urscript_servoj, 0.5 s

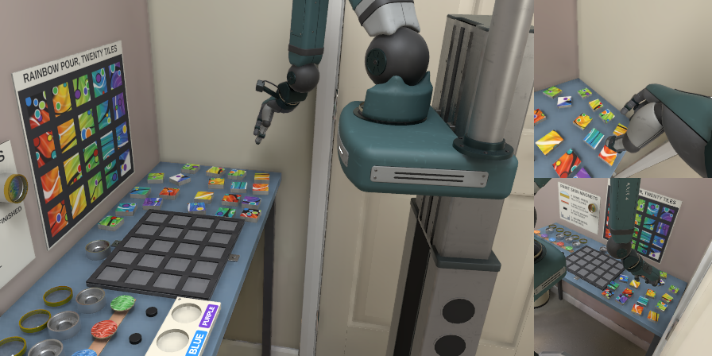R joints 51 32 144 -39 36, 347 -308 172, 39 8 -92, 18 -98 0, 33, tips 15 14 124, 16 80 125, 6 44 74. Torso joints 778. Base. Camera 227 899 593, 7 -91 -41, -100 -9 2
servoj([0.8972, 0.5627, 2.5093, -0.6770, 0.6288])
rq_move(169)
set_thumb([0.015, 0.014, 0.124])
set_index([0.016, 0.080, 0.125])
set_middle([0.006, 0.044, 0.074])
set_torso([0.778])
set_base([0.000, 0.000, 0.0000])

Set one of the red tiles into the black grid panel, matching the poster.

servoj([0.9276, 1.0122, 2.3531, -0.9775, 0.6474])
rq_move(168)
set_base([0.000, 0.000, -0.0003])
